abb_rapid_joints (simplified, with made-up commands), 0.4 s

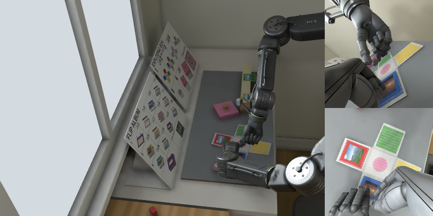R joints 81 10 -116 95 62 -52 -145, 467 81 827, 42 69 -59, -20 -56 -80, 2, tips 12 26 105, 14 45 103, 6 37 62, -8 34 55, -18 33 49. L joints 45 38 -72 69 131 -52 -97, 491 98 780, 1 -41 -91, -2 91 -41, 0, tips 17 -37 67, 14 -40 105, 5 -37 63, -9 -34 55, -19 -32 50. Torso joints 743. Base. Camera 391 1156 1901, 26 -73 -63, -96 -25 -10
T_ROB_R: MoveAbsJ [81.2,10.4,-116.1,95.5,61.6,-52.0,-145.0], v10, fine, tool0;
T_ROB_R: g_MoveTo 2.0;
T_ROB_R: Set_thumb [12.2,26.2,104.8];
T_ROB_R: Set_index [14.1,44.6,102.7];
T_ROB_R: Set_middle [5.6,36.9,61.9];
T_ROB_R: Set_ring [-8.3,34.0,55.3];
T_ROB_R: Set_little [-18.4,33.4,49.1];
T_ROB_L: MoveAbsJ [45.1,37.6,-72.1,69.2,131.0,-51.5,-96.7], v10, fine, tool0;
T_ROB_L: g_MoveTo 0.0;
T_ROB_L: Set_thumb [17.4,-37.3,67.2];
T_ROB_L: Set_index [14.4,-40.5,104.6];
T_ROB_L: Set_middle [5.1,-36.8,62.8];
T_ROB_L: Set_ring [-8.6,-33.6,55.2];
T_ROB_L: Set_little [-18.9,-32.4,50.0];
Set_torso [742.5];
Set_base [0.0,0.0,0.0];

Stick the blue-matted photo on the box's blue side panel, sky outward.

T_ROB_R: MoveAbsJ [81.4,10.5,-116.1,95.7,62.0,-52.2,-145.1], v10, fine, tool0;
T_ROB_R: g_MoveTo 5.7;
T_ROB_R: Set_thumb [11.9,25.6,104.7];
T_ROB_R: Set_index [12.7,51.9,105.2];
T_ROB_R: Set_middle [5.5,37.0,61.2];
T_ROB_R: Set_ring [-8.3,33.6,55.7];
T_ROB_R: Set_little [-17.9,32.9,49.7];
T_ROB_L: MoveAbsJ [44.9,37.2,-72.2,68.6,130.7,-51.4,-97.0], v10, fine, tool0;
T_ROB_L: Set_thumb [18.2,-37.7,68.0];
T_ROB_L: Set_index [14.5,-42.0,104.4];
T_ROB_L: Set_middle [5.1,-36.8,62.7];
T_ROB_L: Set_ring [-8.6,-32.9,55.9];
T_ROB_L: Set_little [-18.5,-32.1,50.6];
